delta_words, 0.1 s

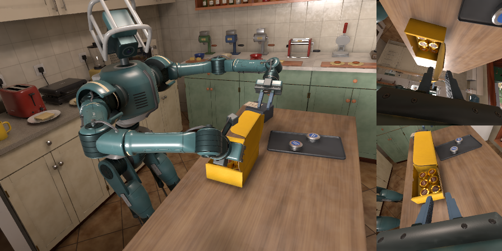R 98 441 648, 37 64 67, 87 0 -49, 28. L 284 436 981, -38 63 -68, 88 1 -48, 28. Base. Camera 1512, -4 45 89, 100 10 0

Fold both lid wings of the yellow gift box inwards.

R right 6 down 3 away 2 tipaway 1 tipleft 1 L right 3 down 6 near 5 tipaway 1 tipleft 1 B500500500
